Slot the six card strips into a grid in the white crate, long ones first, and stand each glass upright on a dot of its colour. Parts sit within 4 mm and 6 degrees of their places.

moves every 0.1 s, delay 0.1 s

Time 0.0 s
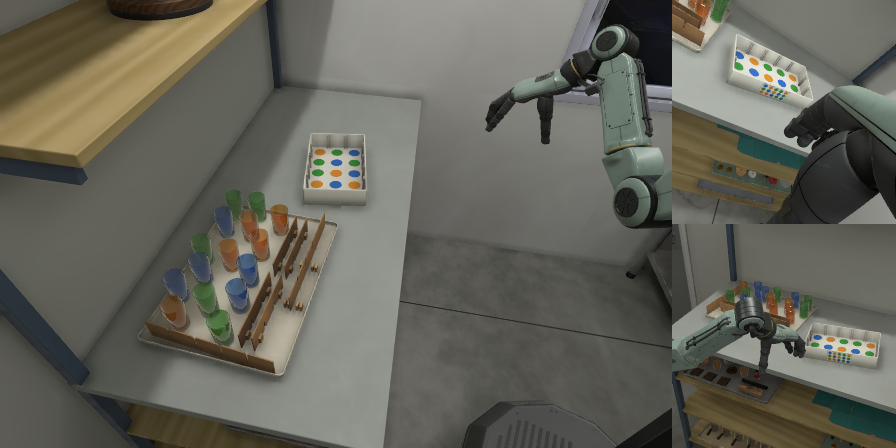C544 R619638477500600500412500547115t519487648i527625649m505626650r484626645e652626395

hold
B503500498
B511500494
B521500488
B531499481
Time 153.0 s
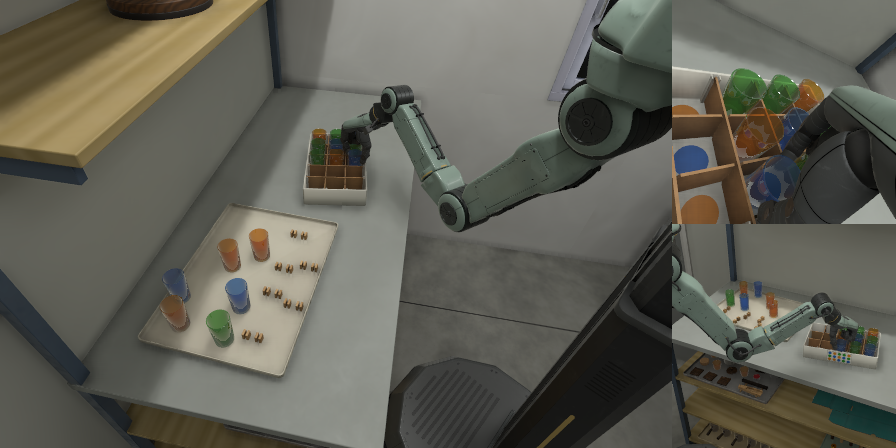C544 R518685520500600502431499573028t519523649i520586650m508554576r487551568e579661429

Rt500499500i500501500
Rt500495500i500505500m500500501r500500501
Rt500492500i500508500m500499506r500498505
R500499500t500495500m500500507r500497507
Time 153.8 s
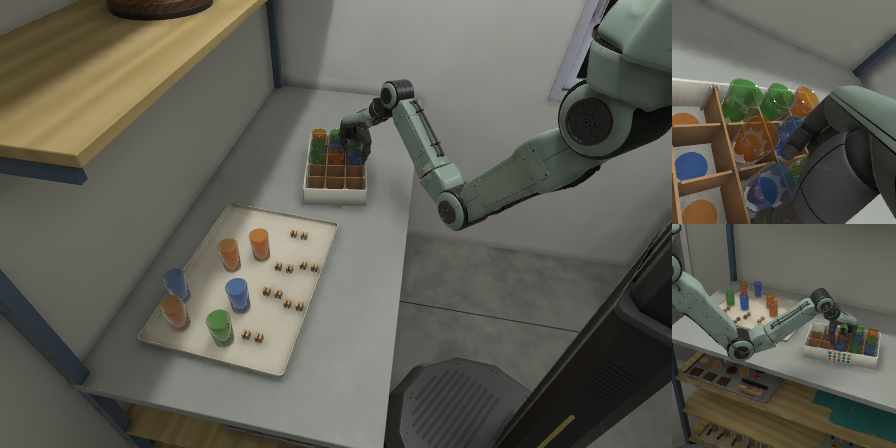C544 R517680518500600502431498573039t519516649i520595650m508553586r487548578e578661430

R472492460r500500501
R471496458
R471499458
R471500459
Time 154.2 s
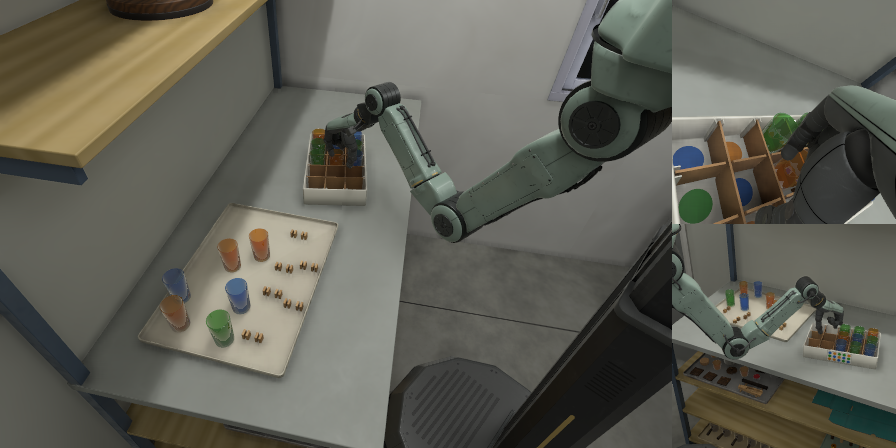C544 R505676501500600502431498573036t519518649i520595650m508552589r487549579e574663423

R471500459
R470499458
R470500458
R471501458499500501500
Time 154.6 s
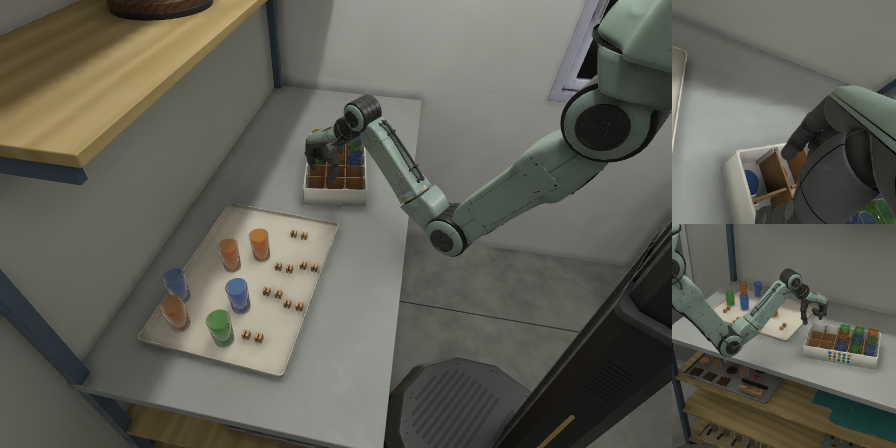C544 R491676482500600502431498573036t519518649i520595650m508552590r487549579e570665414

R471500459
R470500459
R470500458
R471500458
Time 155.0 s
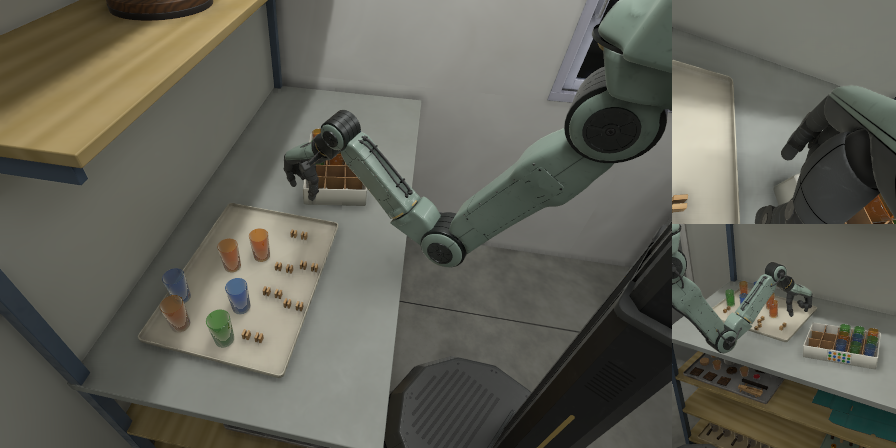C544 R478676463499600502432498573036t519518649i520595650m508552590r487549579e565666407

R471499458
R471499459
R471500459
R471500459500500501500
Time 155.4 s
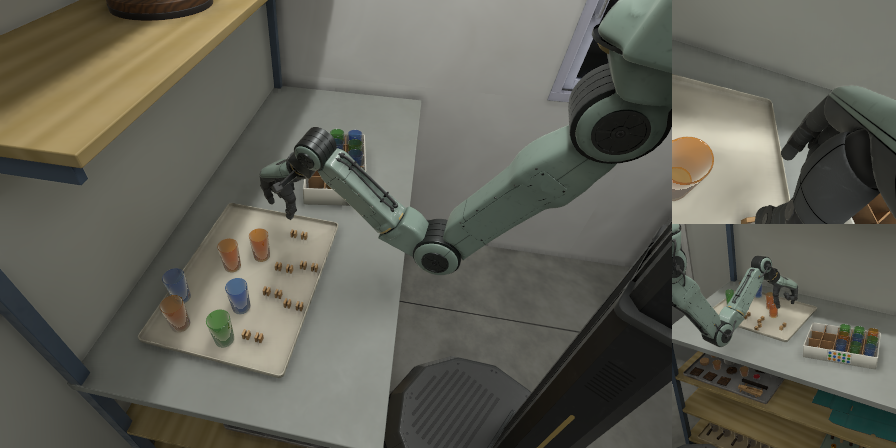C544 R465676445499600502432498573036t519518649i520595650m508552590r487549579e559664400

R474501463
R479503470
R487502482
R496501494
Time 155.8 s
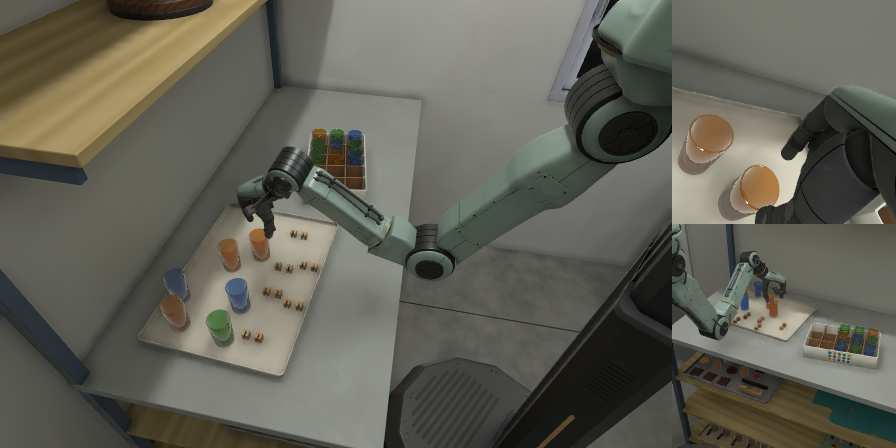C544 R454677429499600502432498573036t519518649i520595650m508552590r487549579e553662394

R500500499
hold
hold
R500506501
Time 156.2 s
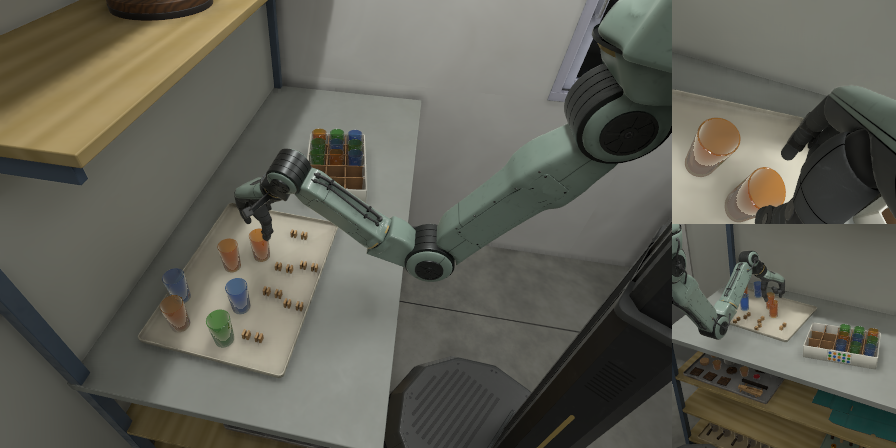C544 R454677429499600502432498573036t519518649i520595650m508552590r487549579e552662393

R501514501
R501517500
R500515500i500499500
R500512500t500504500i500496500
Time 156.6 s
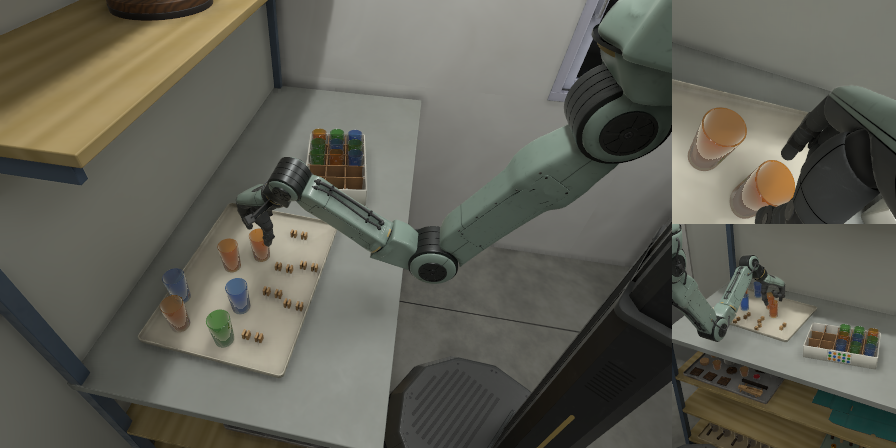C544 R454682429499600502432498573036t519518649i520595650m508552590r487549579e554663393

R501509500t500505500i500495500
R500505500i500494500
R500501500t500504500i500494500
Rt500504500i500494500
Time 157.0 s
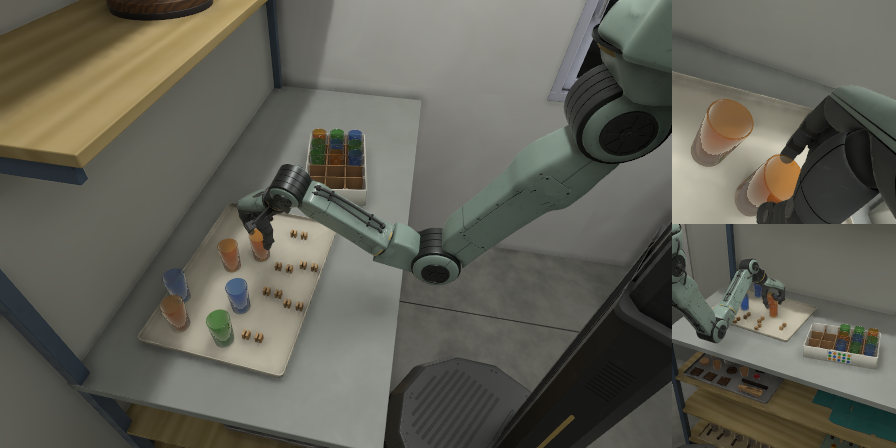C544 R454686429499600502432498573029t519522649i520589650m508552589r487549579e556664393

Rt500504500i500494500
Rt500501499i500497499
Rt501506499i501493499m500500498r500500499
Rt501511498i501488498m500499496r500500496
Rt501514497i501487497
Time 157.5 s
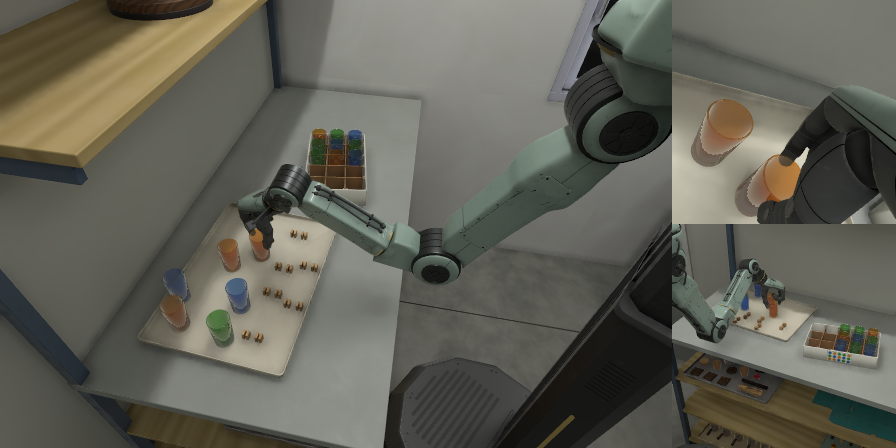C544 R454686429499600502432498573027t519523649i520585650m508552589r487549579e556664393

Rt501515497i502486497m500500496r500500496
R500490500m500500496r500500497
R500476501m500500496r500500497
R503466508m500500496r500501497
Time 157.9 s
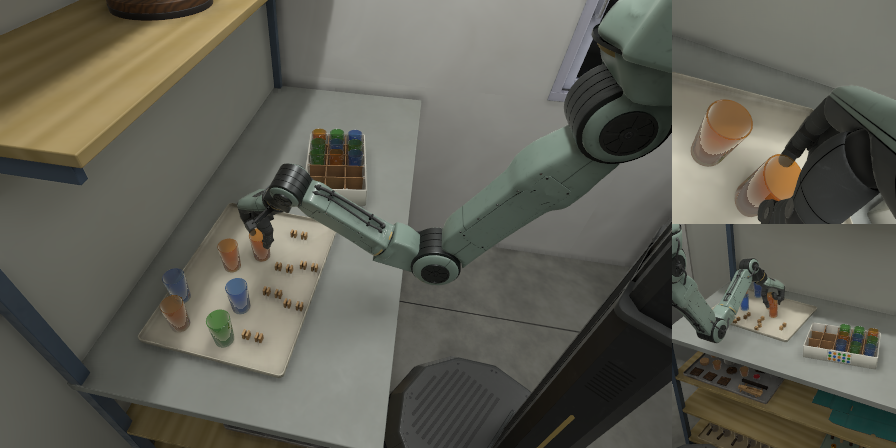C544 R454684429499600502432498573025t520524648i520584650m508552584r487549574e555663393

R509462519500501500500m500500496r500501497
R514465531
R518474541499502500500m500501497r500501497
R520483546
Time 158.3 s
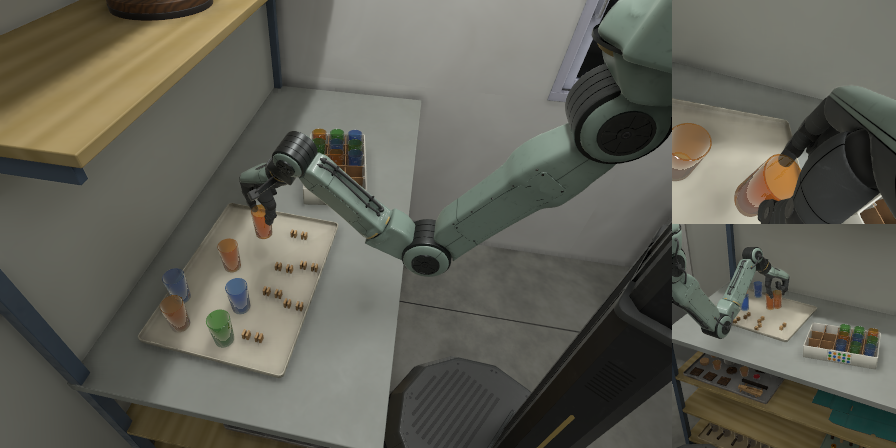C544 R457669437498600502432497573025t520524648i520584650m508552579r487550571e551660397

R520489547500501499500
R521493548500502499500m500501498r500501498
R521495548501502500500
R521497548
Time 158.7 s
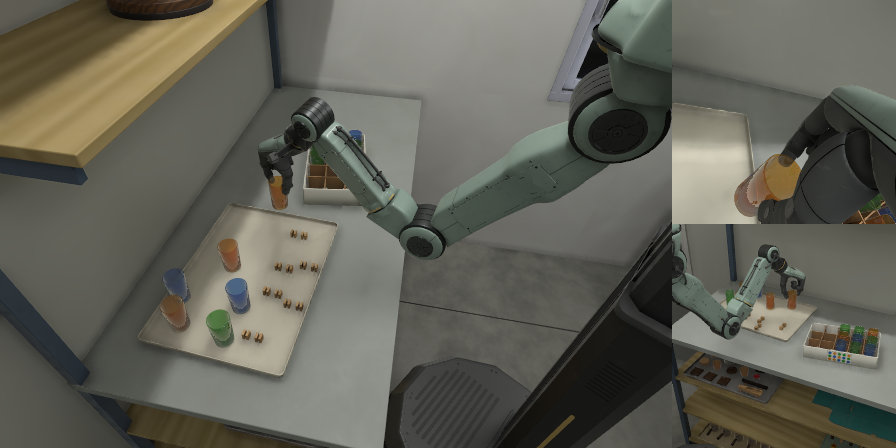C544 R466663458499600501434498575025t520524648i520584650m508553577r487551568e552659407

R521498548500502500500
R521499548
R521500548501502500500
R521500548
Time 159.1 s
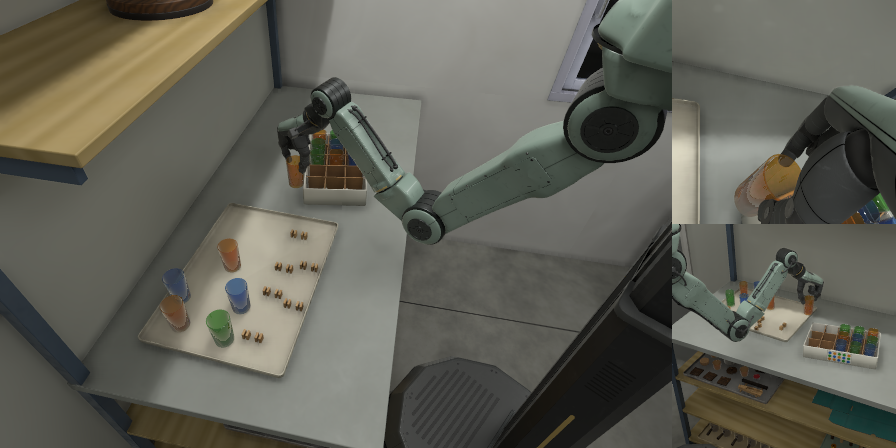C544 R476662479498600501436498577026t520524648i520584650m508553576r487551567e555657418

R522499547501501500500
R520500542500502500500
R515502535
R509502521
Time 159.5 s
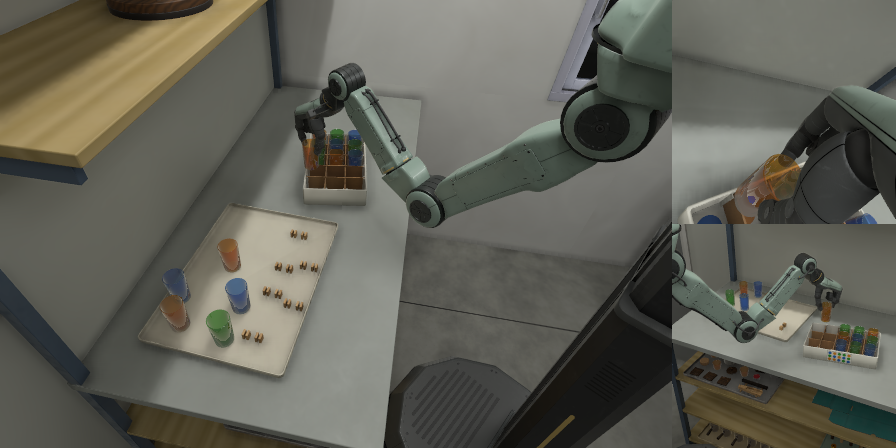C544 R485662500499600501438498578026t520524648i520584650m508553576r487551567e559654428

R503500508
hold
hold
R500500499
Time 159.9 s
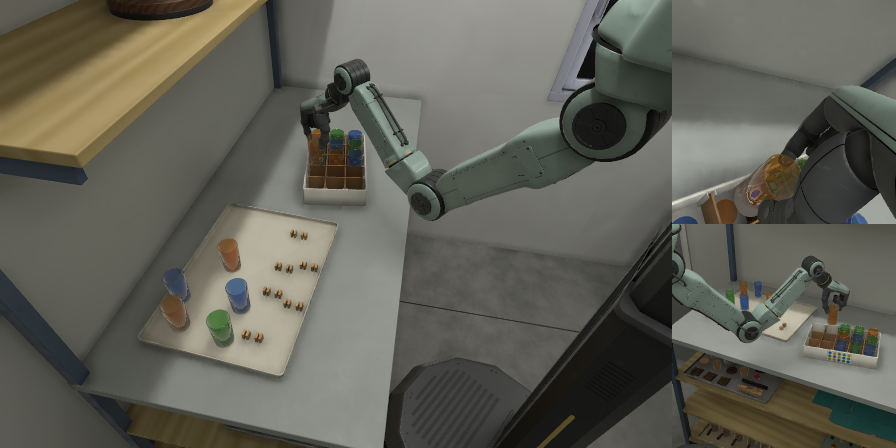C544 R488663506499600501438498578026t520525648i520584650m508553576r487551567e560653431

hold
R500503500
R500514500
R501525500500501501500
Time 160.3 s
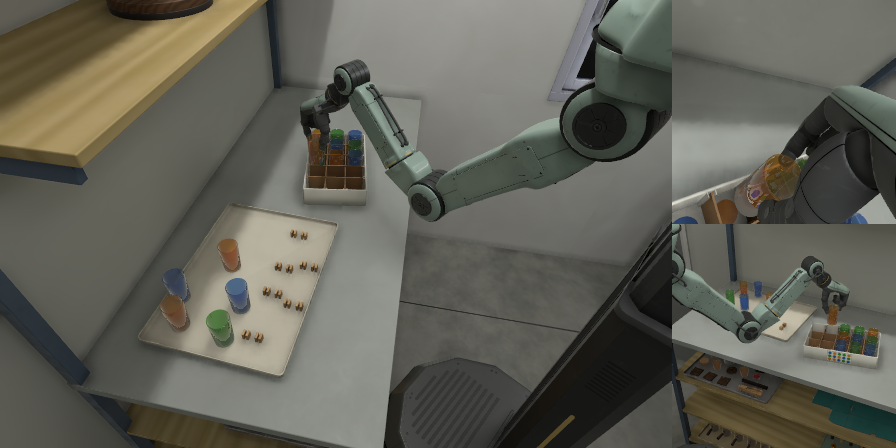C544 R488664506499600501438498578026t520524648i520584650m508553576r487551567e560653430

R501533500
R500536500
R500532500
R500526499
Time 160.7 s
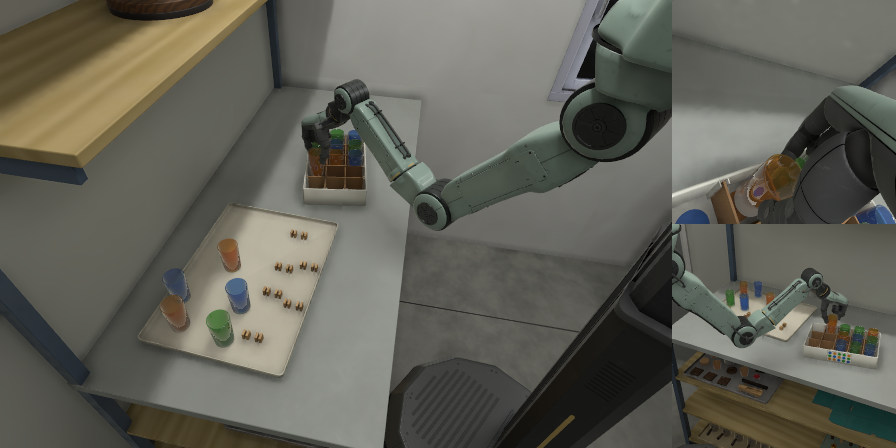C544 R488677506498600501439498579026t520525648i520584650m508553576r487551567e564657426

R500517499501500500500
R500508499
R500502500
hold
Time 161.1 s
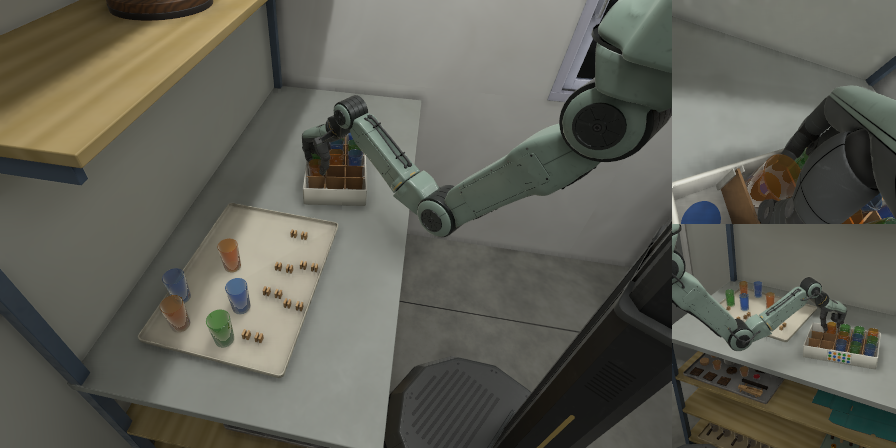C544 R488685506498600502439497579026t520525648i520584650m508553576r487551567e566659424

hold
Rt500510499i501490498
R500499500t500503500i500497500
Rt500499500i500501500
hold
Rt500499500i500501500
hold
Rt500497500i500503500
Rt500494500i500508500m500499505r500499504
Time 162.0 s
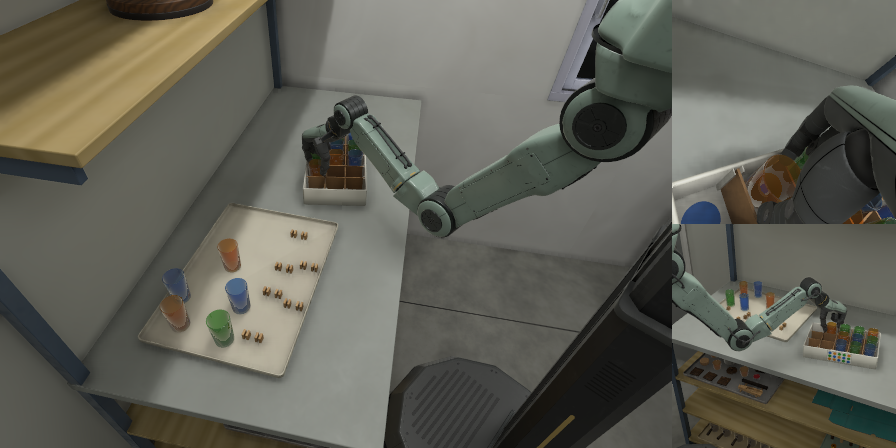C544 R488685506498600502439497579029t519522649i520587650m508553576r487551567e566659424

Rm500499507r500499506
R500491498t500497500m500501508r500499506
R498479494t501500500m500500507r500499507
R493478480500499500500m499500507r500499506
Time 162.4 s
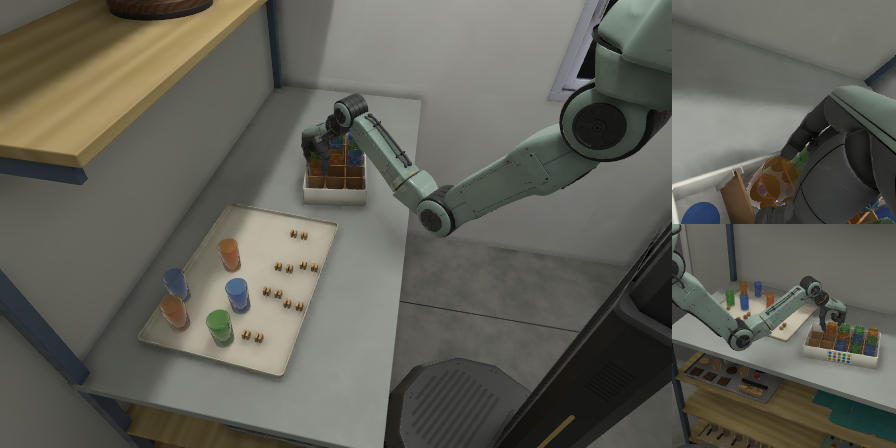C544 R488682505498600502439497579038t519517649i520594650m508553583r487550573e565659424

R487487463t500501500r500499505
R483494453r500499503
R483496451500499500500m500500501
R483497451499498500500
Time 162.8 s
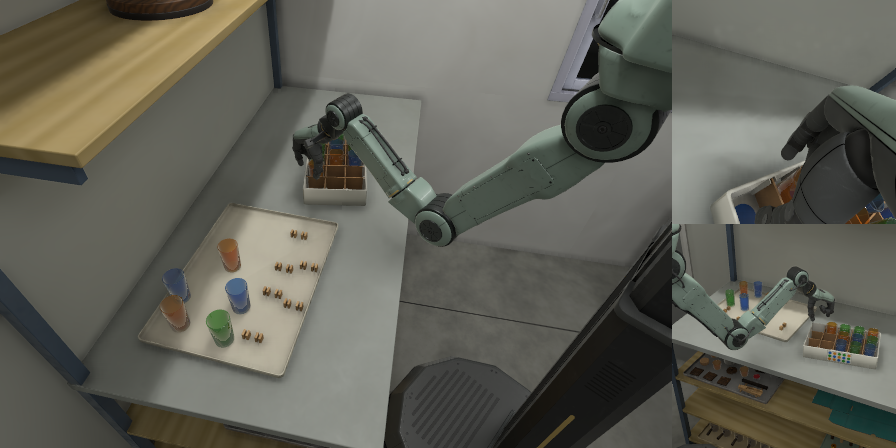C544 R482677488498600502438497578037t519518649i520595650m507553589r487548579e563661418

R483499452
R483499452499499499500
R483499451
R483500451500499500500
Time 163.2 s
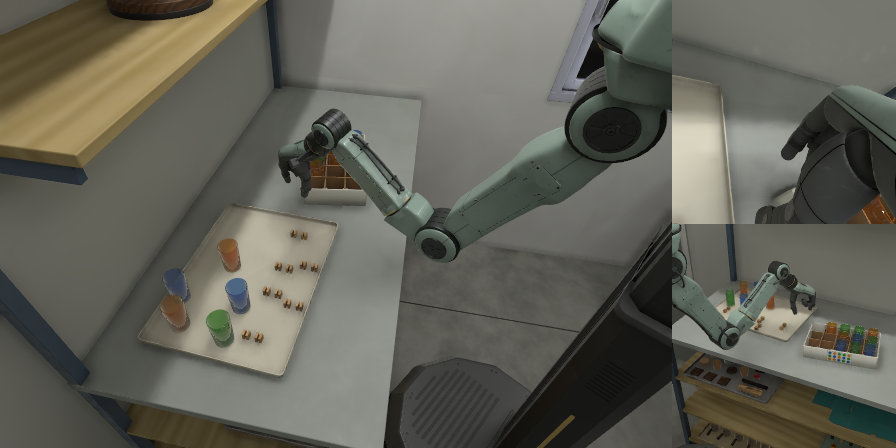C544 R474676466498600502436497577037t519518649i520595650m508552589r487548580e562664408

R483500451500498500500
R483500452
R483500452499499500500
R483500452499499500500
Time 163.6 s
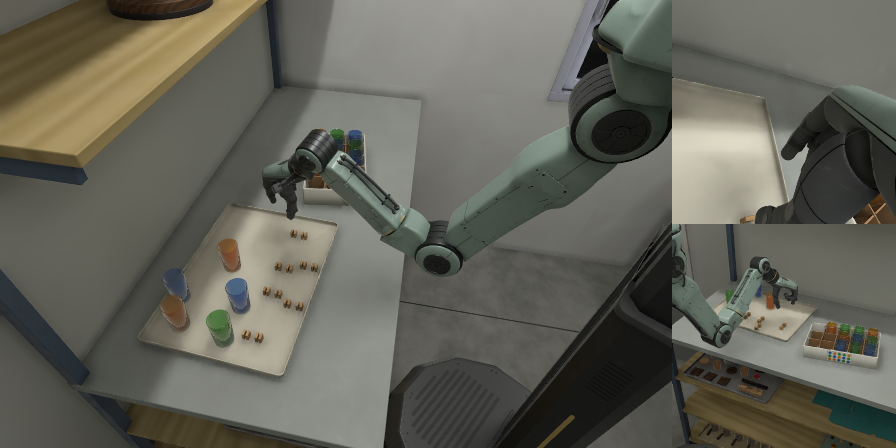C544 R466676445498600502435497576037t519518649i520595650m508552589r487548580e560665399

R483500452500498500500
R483500452
R483500451499499500500
R483500452499499500500
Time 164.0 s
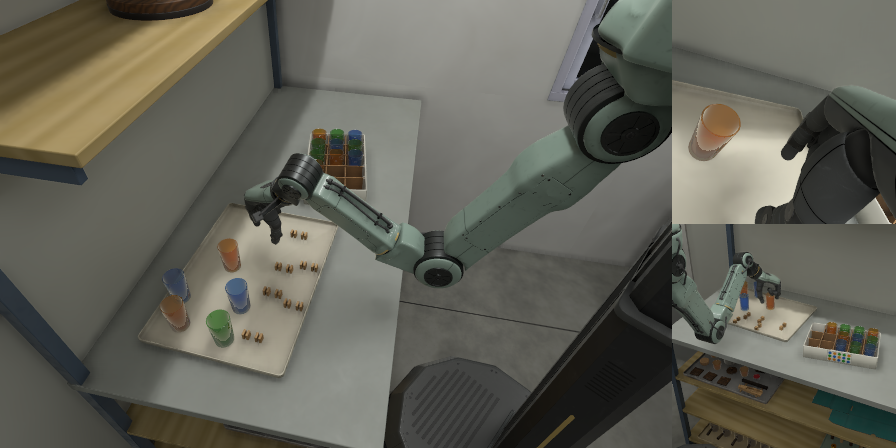C544 R459676423498600502434497575037t519518649i520595650m508552589r487548580e557664391

R483500452
R483500451500498500500
R483500452
R485501459499499500500
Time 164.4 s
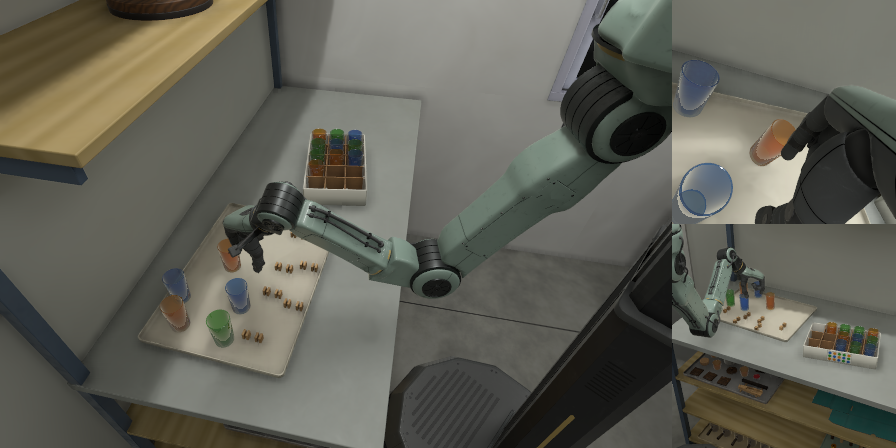C544 R451676401498600503432497574037t519518649i520595650m508552589r487548580e552662383

R489502467
R493501480
hold
R500500500
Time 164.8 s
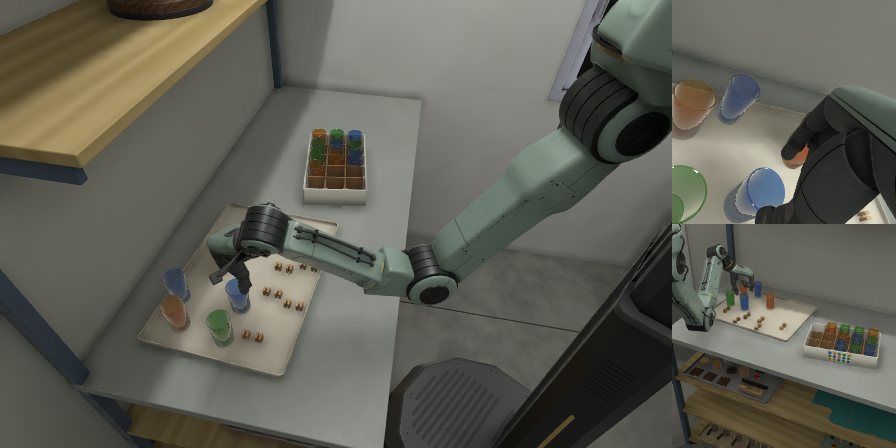C544 R446677388498600502432497573037t519518649i520595650m508552589r487548580e548659377

hold
R500500500
R500506500
R500515500500499499500
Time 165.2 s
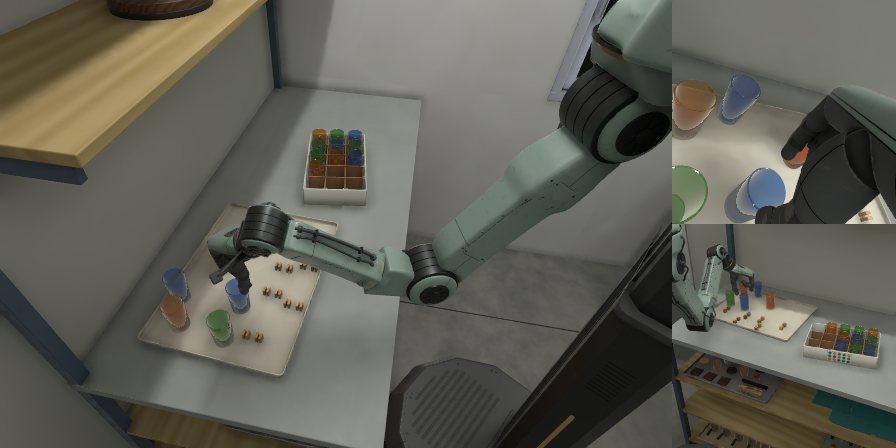C544 R446677389498600502432497573037t519518649i520595650m508552589r487548580e548659377

R501518500
R501516500i500499500
R501512500t500504500i500495500
R500507500t500505500
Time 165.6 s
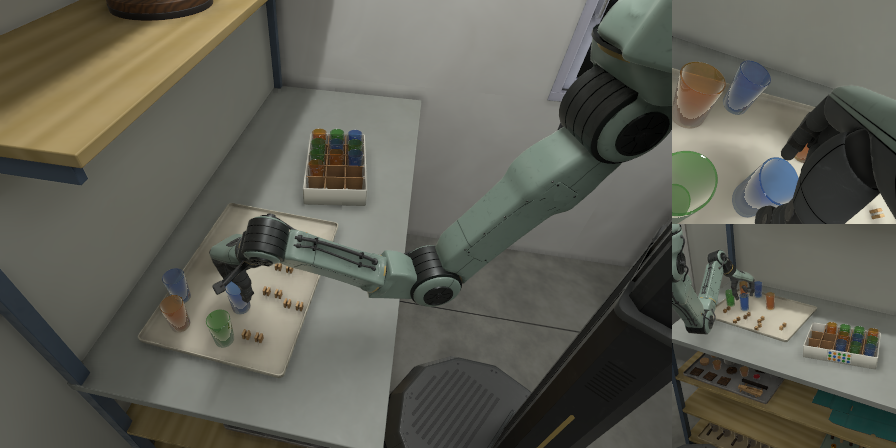C544 R447684389499600502431498573037t519518649i520594650m508552589r487548580e550661377

R500504500i500494499
Rt500504500i500494500
Rt500504500i500494500
Rt500504500
